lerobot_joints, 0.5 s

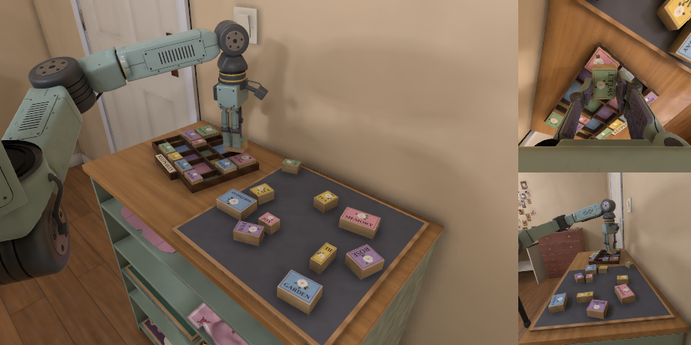R joints -48 102 81 88 78 100 35, 772 25 98, 0 0 -100, -98 -22 0, 37. Torso joints 577. Base. Camera 107 -429 494, 73 42 -53, 50 -87 0
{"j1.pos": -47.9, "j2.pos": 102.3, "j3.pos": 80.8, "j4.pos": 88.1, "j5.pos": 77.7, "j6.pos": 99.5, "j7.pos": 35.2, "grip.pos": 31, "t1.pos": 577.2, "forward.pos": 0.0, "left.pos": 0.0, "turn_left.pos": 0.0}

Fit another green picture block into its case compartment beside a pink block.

{"j1.pos": -54.9, "j2.pos": 99.1, "j3.pos": 80.3, "j4.pos": 83.2, "j5.pos": 82.0, "j6.pos": 101.0, "j7.pos": 82.0, "grip.pos": 23, "t1.pos": 577.2, "forward.pos": -0.1, "left.pos": 0.0, "turn_left.pos": 0.0}
